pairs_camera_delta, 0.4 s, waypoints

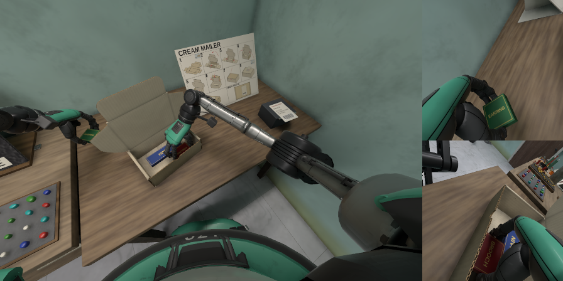R -120 40 574, -1 59 81, -72 55 -42, 66, tips 15 7 124, 23 90 128, 6 87 125, -10 43 56, -22 41 51. L -440 -22 505, -1 57 82, -12 82 -57, 47, tips 15 -15 124, 24 -77 126, 7 -77 125, -10 -42 56, -22 -42 51. Base. Head -7 49. Camera 525, 1 -58 -82

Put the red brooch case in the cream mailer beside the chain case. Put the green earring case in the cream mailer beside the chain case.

R: position x=-1 y=+5 z=+9 rotation rx=+0.2 ry=-0.1 rz=+0.1 grip=-15 thumb thumb_x=-1 thumb_y=+12 thumb_z=-1 index index_x=+1 index_y=+4 index_z=-1 middle middle_x=+0 middle_y=-10 middle_z=-1 ring ring_x=+0 ring_y=+0 ring_z=+0 little little_x=+1 little_y=-1 little_z=+1 | L: position x=+0 y=+0 z=+0 grip=-14 thumb thumb_x=+1 thumb_y=-15 thumb_z=-2 index index_x=-2 index_y=+8 index_z=-1 middle middle_x=+0 middle_y=+7 middle_z=-2 ring ring_x=+0 ring_y=+0 ring_z=+0 little little_x=+0 little_y=+0 little_z=+0 | base forward=+0 left=+0 turn_left=+0.0 | head pan=-0.1 tilt=-0.1
